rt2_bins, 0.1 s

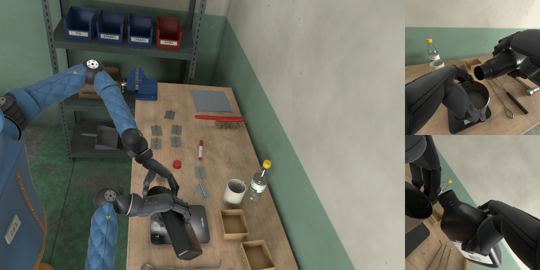R 564 -7 221, 59 -20 -78, 81 21 55, 50, tips 17 13 124, 27 80 125, 6 79 125, -15 79 121. L 520 114 175, -4 -62 -79, -100 6 0, 73, tips 16 -2 124, 27 -90 125, 6 -93 125, -16 -87 121. Camera 441 -541 1028, 21 74 -64, 98 -13 17

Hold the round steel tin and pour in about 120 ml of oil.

0 128 128 129 125 127 128 161 128 128 128 128 128 128 128 128 128 128 128 128 128 128 128 128 128 128 101 128 128 128 128 128 128 128 128 128 128 128 128
